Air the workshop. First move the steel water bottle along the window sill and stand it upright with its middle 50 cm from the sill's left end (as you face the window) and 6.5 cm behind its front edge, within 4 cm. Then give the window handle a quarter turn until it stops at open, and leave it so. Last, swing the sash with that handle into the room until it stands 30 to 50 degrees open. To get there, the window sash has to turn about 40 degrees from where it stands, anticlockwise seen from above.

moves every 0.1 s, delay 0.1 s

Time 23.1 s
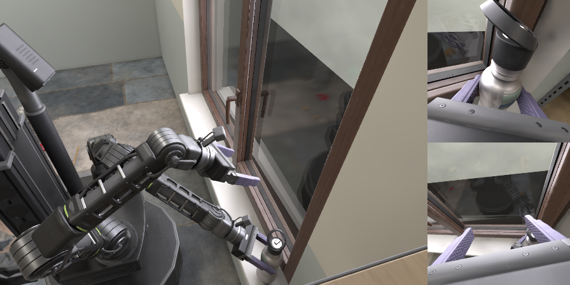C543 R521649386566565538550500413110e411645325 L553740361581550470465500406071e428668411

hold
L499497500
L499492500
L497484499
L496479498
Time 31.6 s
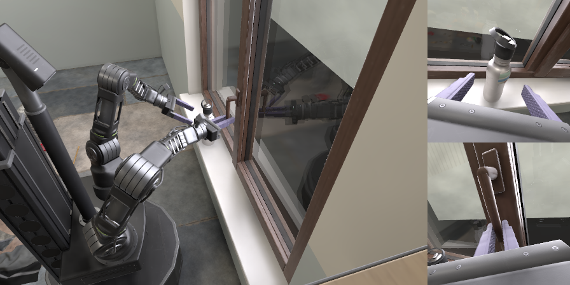C543 R520687488576513564564499424017e453640370 L476727542586551498498500400102e413636480

hold
R501498492495500499500
R504498485489500497500
R507497478484500494500
R509495473482501493500 L500498498
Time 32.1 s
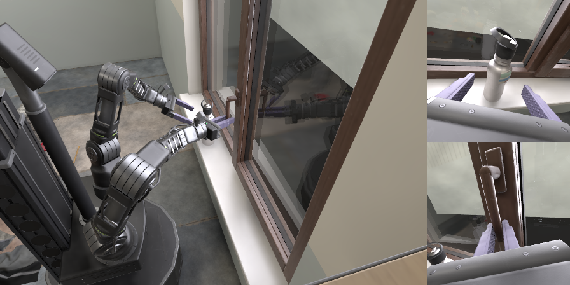C543 R520687487575518564566491425018e451639369 L475727543586551498498499400102e413636480

R510493472482502493500 L500498497
R510491472482503493500
R509489473482503492500
R509488475482502492500
R508486477482502492500
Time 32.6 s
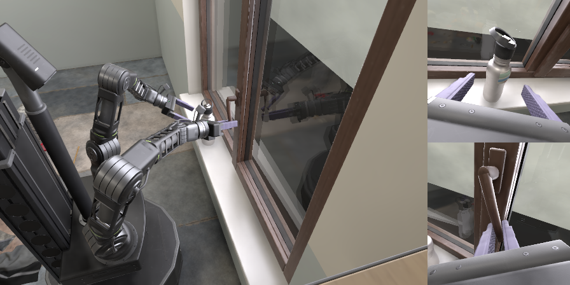C543 R522686478577531556564461434017e443636364 L476727542586551498498500400102e413636480

R508484477483502492500
R508483478483502491500
R508481479482502491500
R507480480482502491500 L500499499
R507479482482501491500
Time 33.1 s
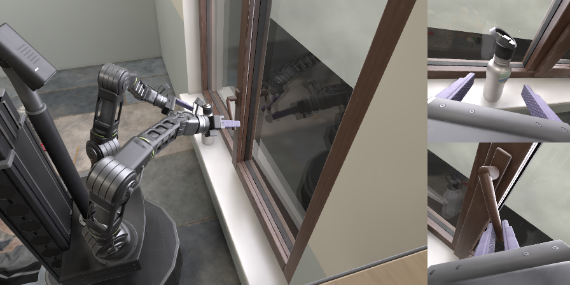C543 R524681470580540545560436451017e440635363 L476727542586551498498500400102e413636480

R506478483482501492500
R506477484482501491500
R505476486483501491500
R505475487483501491500
R504474489482500491500
